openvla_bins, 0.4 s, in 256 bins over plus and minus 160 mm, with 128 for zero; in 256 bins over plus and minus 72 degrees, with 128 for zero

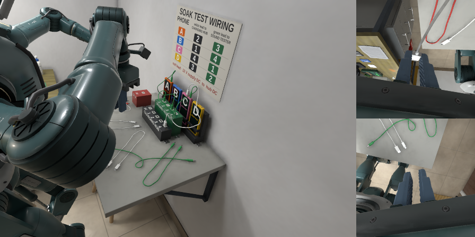R -161 -36 549, -10 79 60, 83 40 -39, 13. L -445 -195 1071, -62 71 34, 21 57 -79, 15. Base. Camera 606, 14 -82 -55

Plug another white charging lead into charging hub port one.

128 128 128 128 128 128 29 176 107 119 146 125 84 0 128 128 128
